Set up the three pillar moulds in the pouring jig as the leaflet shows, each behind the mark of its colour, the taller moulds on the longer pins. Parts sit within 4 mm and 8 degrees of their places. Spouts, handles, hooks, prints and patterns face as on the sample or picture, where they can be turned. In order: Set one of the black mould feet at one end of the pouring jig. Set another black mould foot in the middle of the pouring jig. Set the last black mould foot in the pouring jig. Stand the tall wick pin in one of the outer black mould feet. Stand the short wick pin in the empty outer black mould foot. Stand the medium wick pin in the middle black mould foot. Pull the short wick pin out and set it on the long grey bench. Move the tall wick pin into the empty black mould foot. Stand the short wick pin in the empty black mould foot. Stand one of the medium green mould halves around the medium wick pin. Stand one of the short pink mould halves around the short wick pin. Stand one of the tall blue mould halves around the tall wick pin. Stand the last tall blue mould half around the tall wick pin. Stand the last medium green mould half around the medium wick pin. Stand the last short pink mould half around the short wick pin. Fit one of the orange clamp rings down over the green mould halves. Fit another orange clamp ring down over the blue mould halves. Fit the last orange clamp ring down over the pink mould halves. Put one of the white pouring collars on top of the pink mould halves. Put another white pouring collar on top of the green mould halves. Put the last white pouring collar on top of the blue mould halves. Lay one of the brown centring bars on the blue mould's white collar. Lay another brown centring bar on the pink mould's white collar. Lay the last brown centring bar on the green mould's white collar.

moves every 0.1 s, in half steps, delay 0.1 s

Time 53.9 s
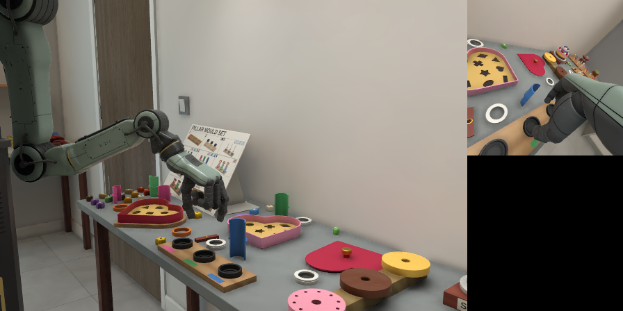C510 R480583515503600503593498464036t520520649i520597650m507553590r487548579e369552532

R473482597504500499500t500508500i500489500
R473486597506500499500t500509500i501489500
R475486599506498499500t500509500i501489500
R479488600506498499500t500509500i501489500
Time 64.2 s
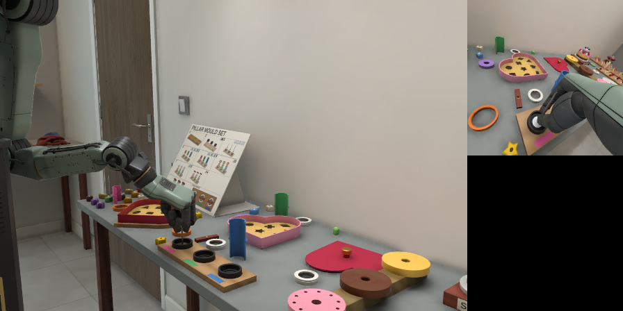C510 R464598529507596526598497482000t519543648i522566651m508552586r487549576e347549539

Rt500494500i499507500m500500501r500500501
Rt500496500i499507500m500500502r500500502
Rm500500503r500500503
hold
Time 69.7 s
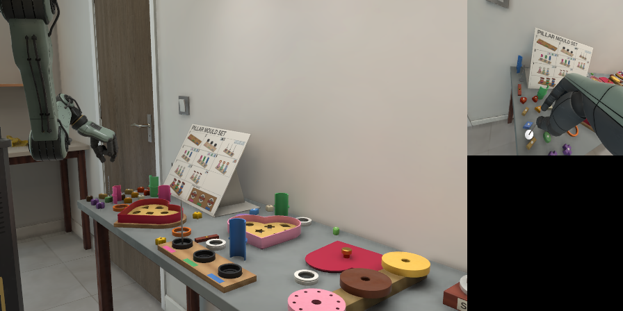C510 R376575666505596526600496498006t519538648i521573650m508552589r487549579e363546567

R500540500
R500552500
R500560500
R500562500
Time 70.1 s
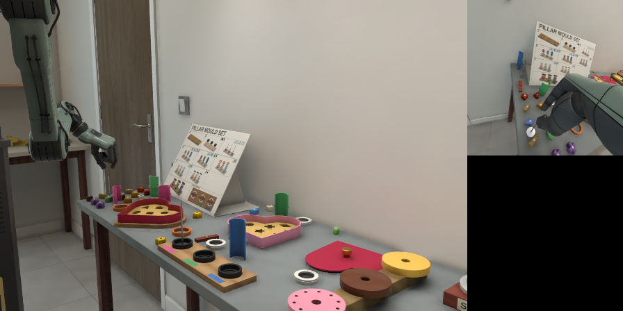C510 R376583666505596526600496498006t519538648i521573650m508552589r487549579e363546566

R500560498
R500554498
R500542500
R500530500
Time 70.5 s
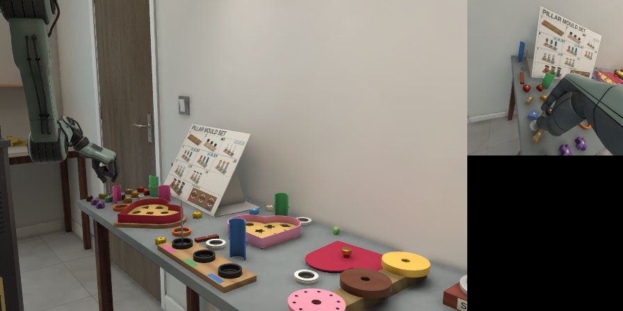C510 R376597666505596526600496498006t519538648i521573650m508552589r487549579e364547564

R500518500
hold
hold
hold
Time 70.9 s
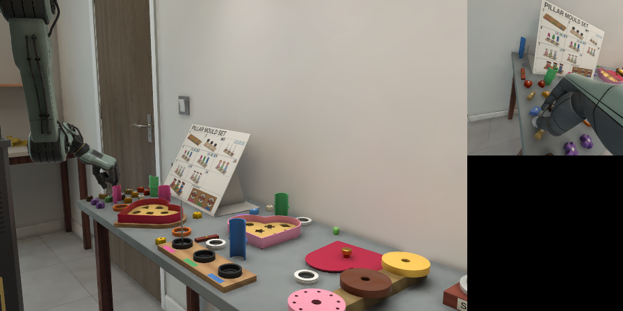C510 R376601666505596526600496498006t519538648i521573650m508552589r487549579e364547564

hold
Rt500501501i500497500
Rt500504501i501494500
Rt500504500
Rt500506500i501494500
Rt500506500i501494500
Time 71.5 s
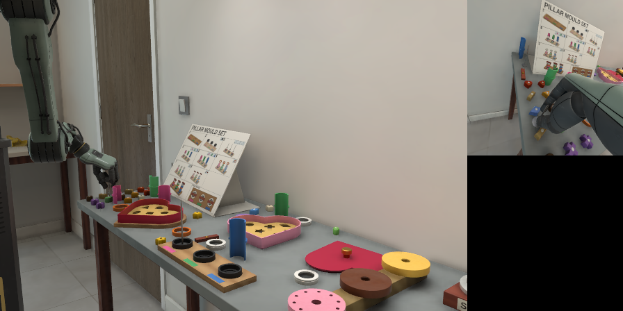C510 R376601666504596526600496498000t520541649i522569651m508552589r487549579e364547564

Rt500505500i500494500
Rt500506500
Rt500503498i500495498m500500499r500500499
Rt500503498i500497499m500500497r500500498
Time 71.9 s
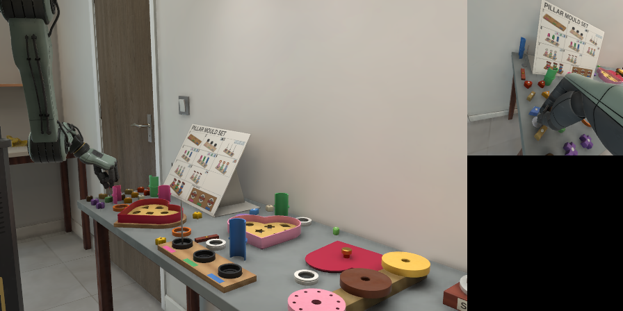C510 R376601666505596526600496498000t519545650i522564651m508552589r487549579e364547564

Rr500500497
Rm500500497
R500496500
R500478500
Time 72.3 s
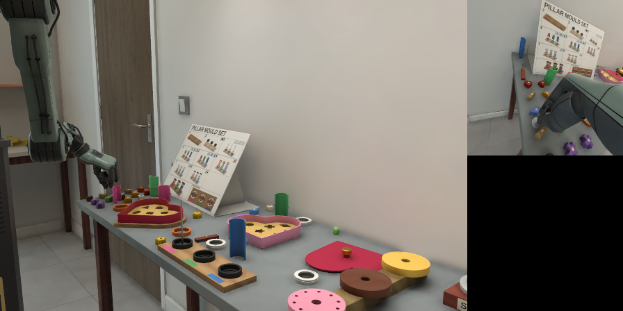C510 R376601666504596526600496498000t519543649i522562650m508552586r487549577e364547564

R500454500
R502428498
R511410496
R531408488
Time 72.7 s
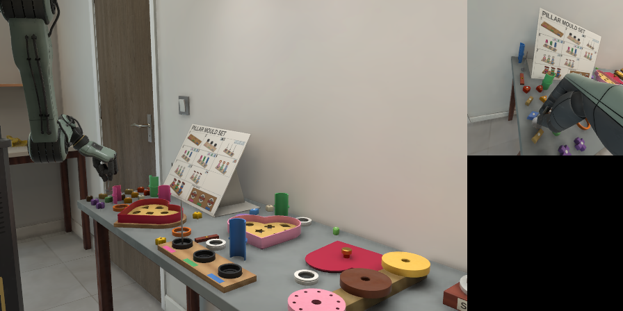C510 R377591666504596526600496498000t519543649i522562650m508552586r487549577e364547564

R556416479498500500500
R576434469
R589452464t502506499i500501500m500500499r500500499
R595468459
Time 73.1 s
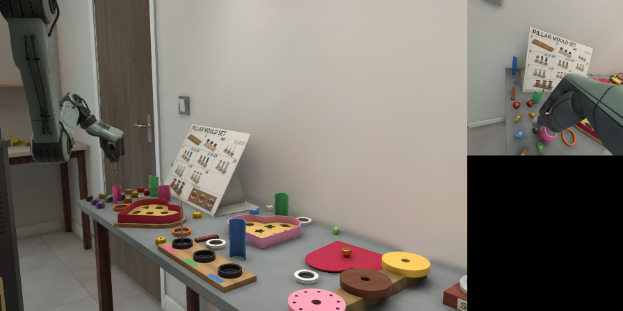C510 R388573662504597526600496498000t519543649i522562650m508552586r487549576e367547563

R597478459
R599488458
R599492456
R596498451
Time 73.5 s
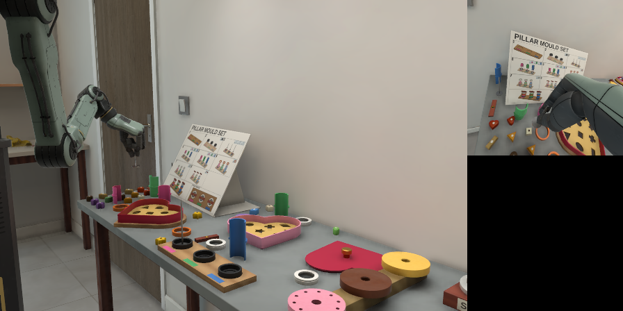C510 R410568653504597526600497499000t520543649i523562650m508552585r487549576e373549556

R593500446
R587504437
R583504428
R576506420
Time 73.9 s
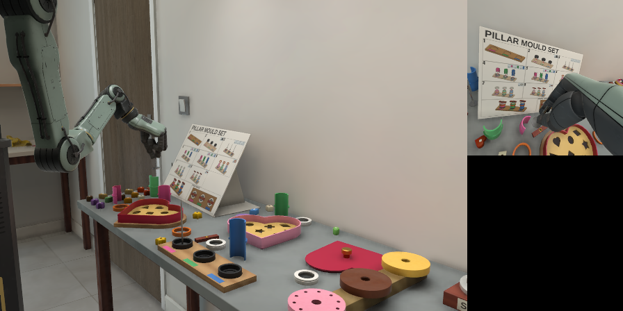C510 R431568641504597526600497499000t520543649i523562650m508552585r487549576e376551548

R569508416
R563508415
R559508412
R554510407
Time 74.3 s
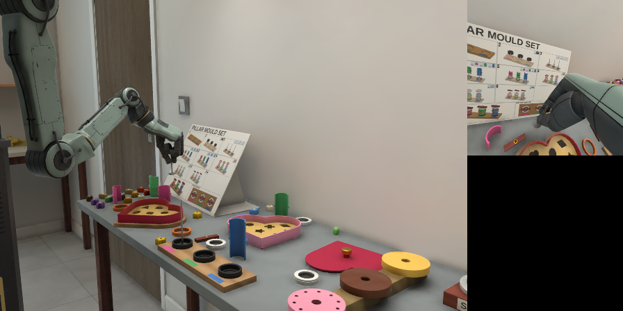C510 R447569623504597526600497499000t520543649i523562650m508552585r487549576e375552537

R551512404
R547512404
R545510403
R541512402
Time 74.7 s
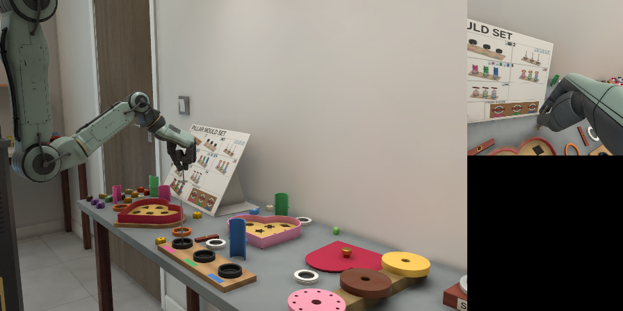C510 R459571602504596526600496499000t520543649i523562650m508552585r487549576e369552529

R539512404
R534512405
R532512407
R530514406
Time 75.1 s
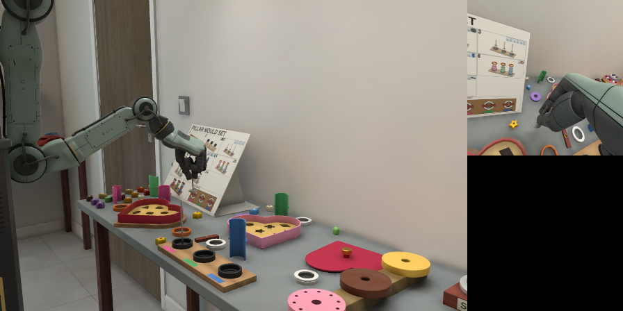C510 R469574580504596526600496499000t520543649i523562650m508552585r487549576e363552528

R530514406
R528512406
R528512404
R529514402
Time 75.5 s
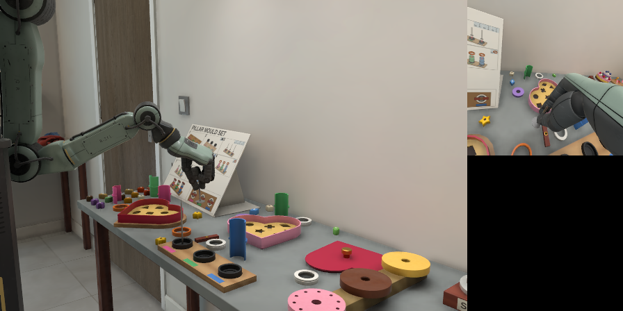C510 R476577559504596526600496499000t520543649i523562650m508552585r487549576e362552531

R528516398
R528514396
R528514398
R530514398
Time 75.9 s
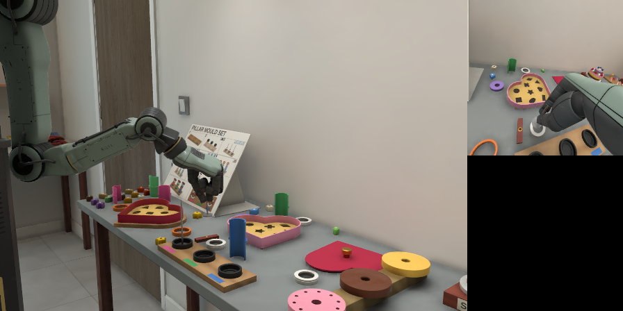C510 R482580537504596527600496499000t520543649i523562650m508552585r487549576e368552532

R530514396
R530514396
R530514396
R528512398
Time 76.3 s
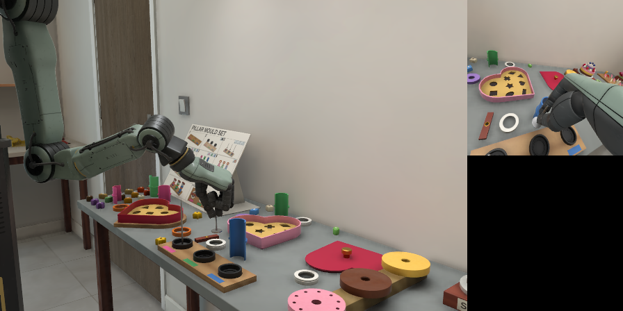C510 R489583513505596526600496499000t520543649i523562650m508552585r487549576e380552528

R527512401
R524514413
R520516435
R513522458
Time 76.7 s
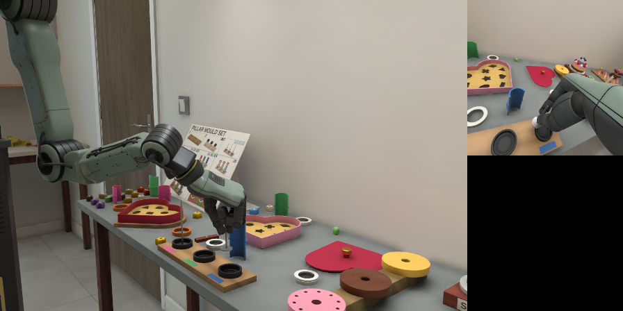C510 R496587492504596526600496499000t520543649i523562650m508552585r487549576e392549518

R505530478
R500526492
R500512500
hold
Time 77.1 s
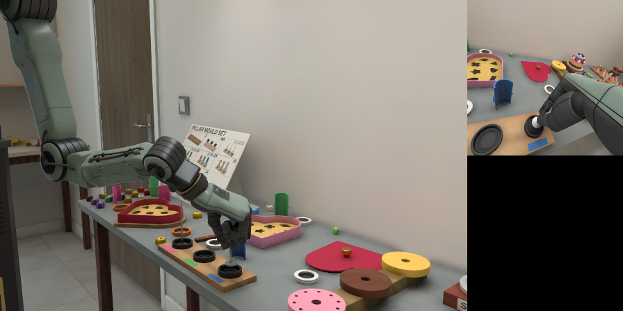C510 R498592485504596526600496499000t520543649i523562650m508552585r487549576e395548515

hold
hold
R500502500501500504500
R500506500502500509500
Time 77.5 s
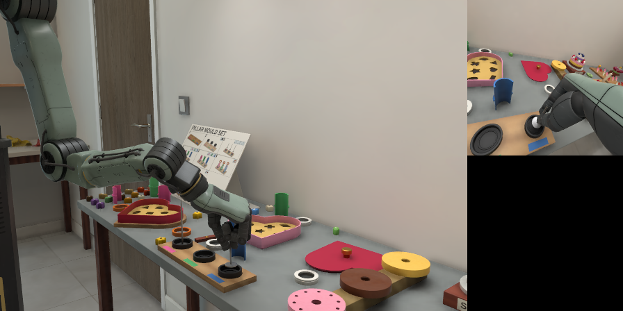C510 R498593485505597526600496498000t520543649i523562650m508552585r487549576e395548516

R502514500502500509500
R502520500
R500516500
R498510500
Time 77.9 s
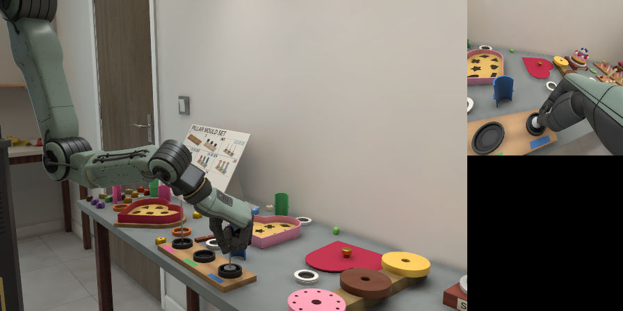C510 R498596486499596527600501498000t520543649i523562650m508552585r487549576e397548514

R500508500500500500500
R500508500
hold
R500502500
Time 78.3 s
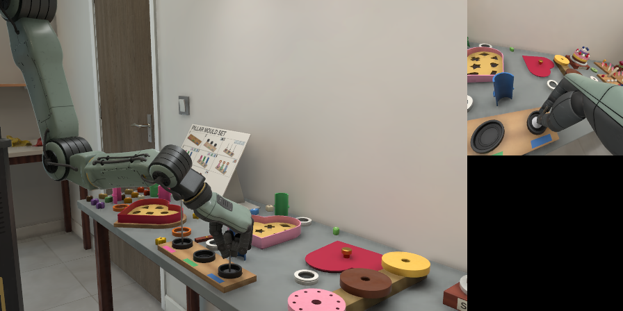C510 R498598486499596527600501499000t520543649i523562650m508552585r487549576e397548514

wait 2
Rt500504499
Rt500501500
Rt500499500
hold
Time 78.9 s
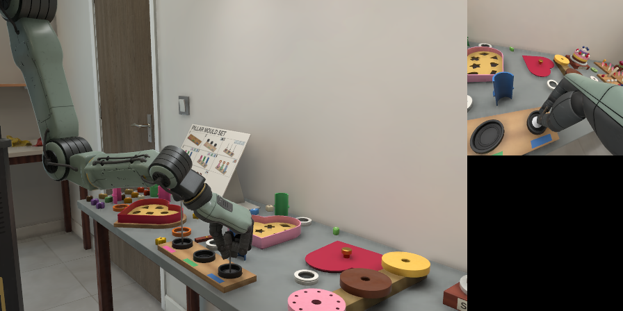C510 R498598486499596527600501499000t519543649i523562650m508552585r487549576e397548514

Ri499503501
Rt500500499
Rt500498500i499506502
R500500498t500494499i499510500m500500502r500500501
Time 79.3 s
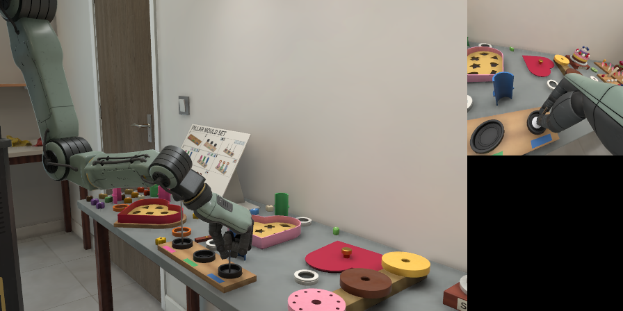C510 R498598486499596527600501499000t519541649i522563651m508552585r487549576e397548514

R500500500t500493500i498515501m500500503r500500503
Rt500496499i498511500m500500504
Rt501500500i499504499r500500503
Rt500502500i500498499
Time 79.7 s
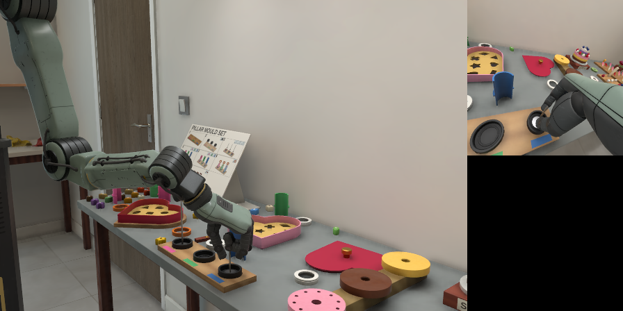C510 R498598486499596527600501499010t519535649i521576651m508552588r487549578e397548514

Rt500503500m500500501
Rt500503500i500499500
hold
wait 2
R500480500
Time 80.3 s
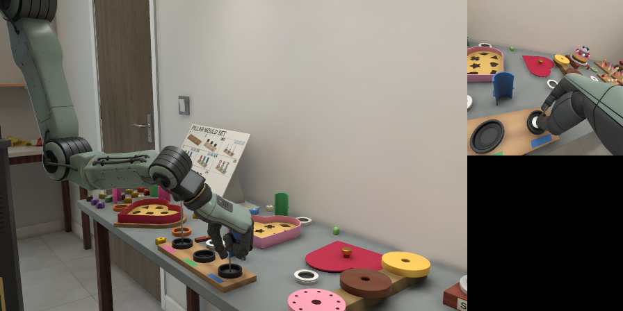C510 R498598486499596527600501499005t520539649i521574650m508552589r487549580e397548514

R500456500
R500434500
R500420500
R500426500
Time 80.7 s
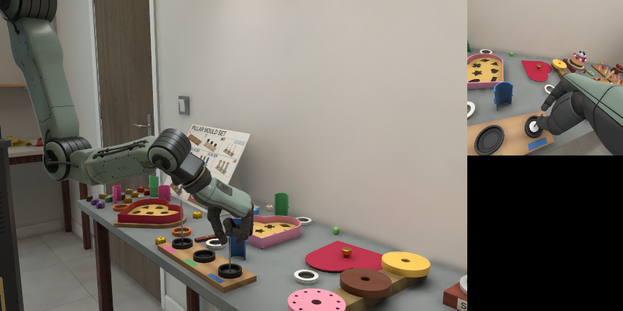C510 R498587485500596527600501498005t520539649i521574650m508552589r487549580e397548514

R499444506
R493460523500496502500
R486472546498492502500
R476484573496490501500
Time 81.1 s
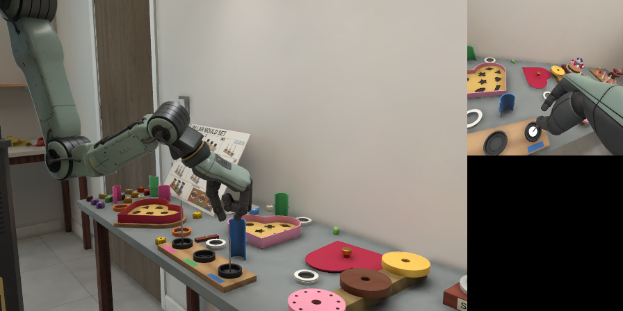C510 R497575489499597526600501500005t520539649i521574650m508552589r487549580e399547514

R470490592494486501500
R468492602494484499500
R468494602494484499500
R468494602494484501500
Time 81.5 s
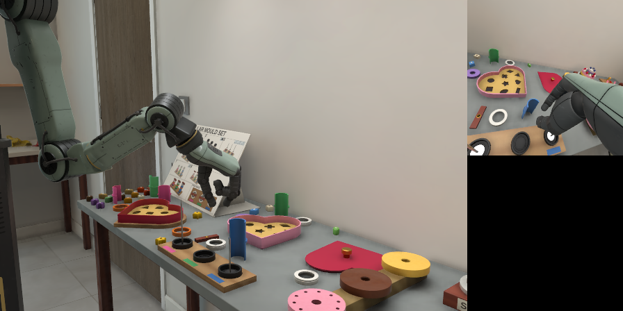C510 R490573509497598520599501510005t520539649i521574650m508552589r487549580e391550522

R468494602494484501500
R466494601494484499500
R466494603494482499500
R468494604494482499500
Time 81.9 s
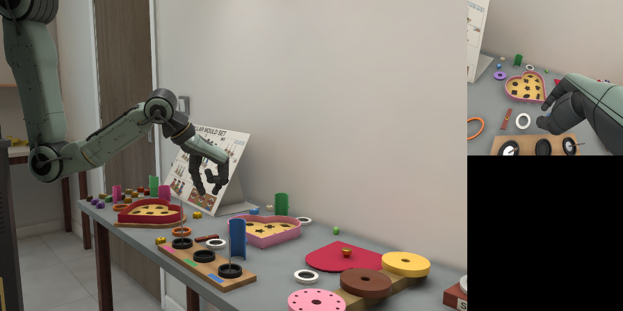C510 R482571531496599514597501523005t520539649i521574650m508552589r487549580e381552529

R468494604495484497500
R468494604495484497500
R468492602495484497500
R468492602494484499500
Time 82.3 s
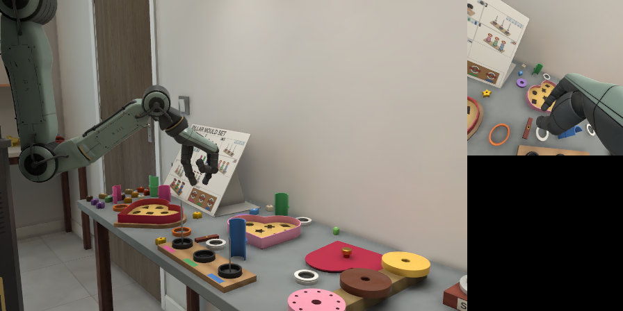C510 R474570554496600507594501535005t520539649i521574650m508552589r487549580e374552532

R468494604494484499500
R468494604495484497500
R468494604495484497500
R468494602495484497500
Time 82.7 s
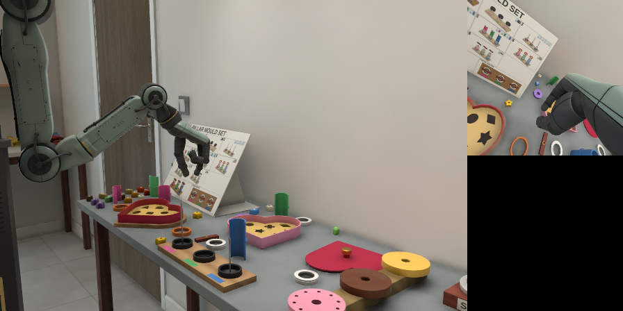C510 R466569577498600501589501546005t520539649i521574650m508552589r487549580e372552532

R470494602496484497500
R472492604497484495500
R472494604495482495500
R472494604495482497500
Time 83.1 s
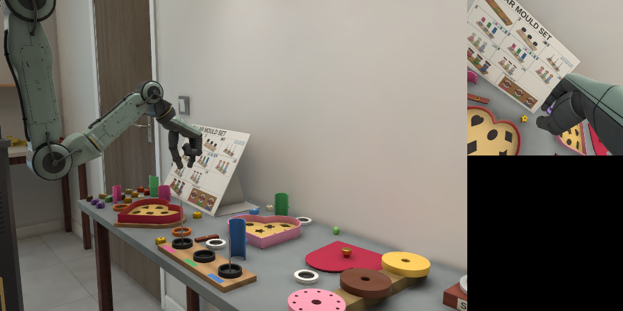C510 R459567600502600496583501556005t520539649i521574650m508552589r487549580e376552535

R472492604495484497500
R472492604495484495500
R472494602497484495500
R472494602497484495500
